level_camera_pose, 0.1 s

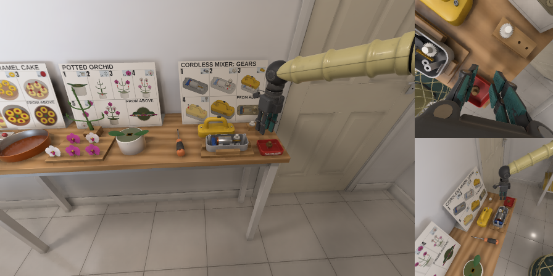R 249 437 642, -1 100 0, 91 1 41, 35. Camera 515, 0 61 79, 100 0 0
R562609411499600500591501541035

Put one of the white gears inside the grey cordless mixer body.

R559607422499600501591501541035
